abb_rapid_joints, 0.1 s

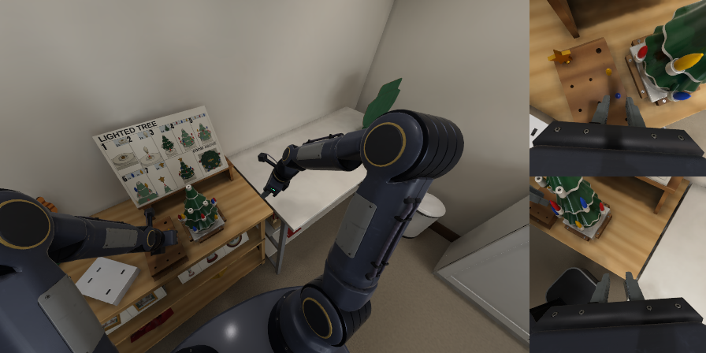R joints -5 17 -17 111 14 36 -71, 467 -223 184, 31 33 -89, 73 -68 0, 28. L joints -21 39 -24 119 -18 1 5, 487 168 67, 41 -9 -91, -23 -97 -1, 29. Torso joints 525. Base. Camera 47 -34 741, 64 -29 -71, -41 -91 0
T_ROB_R: MoveAbsJ [-5.3,16.7,-16.8,111.4,14.0,35.7,-70.6], vmax, fine, tool0;
T_ROB_R: g_MoveTo 28.4;
T_ROB_L: MoveAbsJ [-21.3,39.0,-24.0,118.5,-17.7,1.1,5.4], vmax, fine, tool0;
T_ROB_L: g_MoveTo 28.5;
Set_torso [524.8];
Set_base [0.0,0.0,0.0];

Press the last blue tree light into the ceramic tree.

T_ROB_L: MoveAbsJ [-19.9,42.5,-23.4,116.8,-17.5,-1.0,5.5], vmax, fine, tool0;
